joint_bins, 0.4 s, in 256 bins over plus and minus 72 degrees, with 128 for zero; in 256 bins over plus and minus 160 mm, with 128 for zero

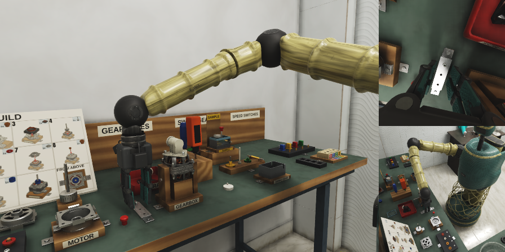R joints 111 20 63 101 107 68 84, 704 51 37, 0 0 -100, -19 -98 0, 34. Torso joints 510. Base. Camera 156 366 315, 72 -68 -14, -69 -72 -3

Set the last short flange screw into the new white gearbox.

127 128 127 128 127 127 129 41 128 128 128 128
